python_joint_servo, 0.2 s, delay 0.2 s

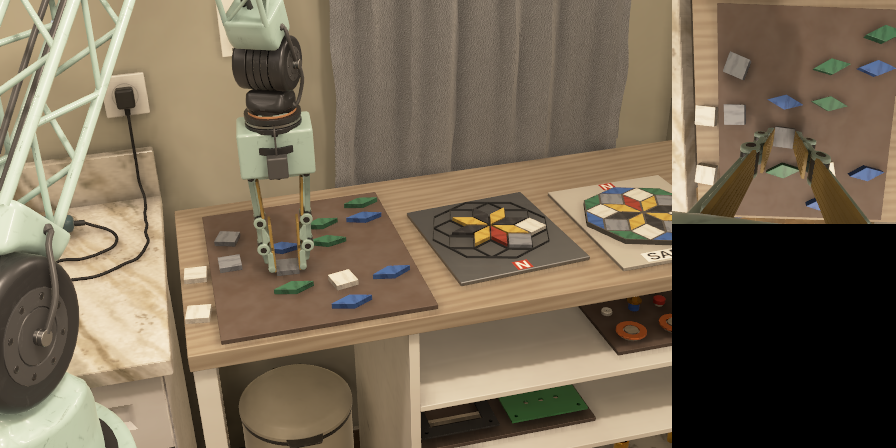R joints -37 43 117 0 20 -25, 575 406 40, 0 0 -100, 88 -48 0, 38. Torso joints 151. Camera -43 -733 792, 47 74 -48, 83 -56 -6
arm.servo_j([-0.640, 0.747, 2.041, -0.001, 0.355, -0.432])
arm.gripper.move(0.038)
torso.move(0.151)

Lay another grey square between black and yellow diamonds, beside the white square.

arm.servo_j([-0.618, 0.710, 2.010, -0.001, 0.420, -0.449])
arm.gripper.move(0.033)
